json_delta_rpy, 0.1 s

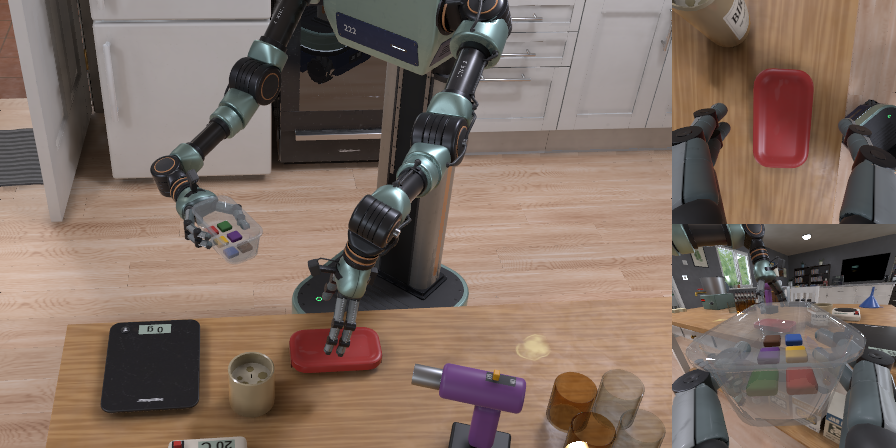R 655 25 875, 27 96 0, 96 -27 0, 70, tips 0 -46 145, 12 42 147, -12 40 146. L 708 350 874, 19 -20 -96, -71 -70 0, 123, tips 0 71 145, 12 -70 147, -12 -70 147. Camera 1652 1054 2005, -63 -47 -61, -62 78 4

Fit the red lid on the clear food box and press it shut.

{"right": {"position": {"x": -0.1, "y": -1.2, "z": -9.2}, "grip": 0.44}, "left": {"position": {"x": -0.3, "y": 0.5, "z": -8.7}, "grip": 0.97}}
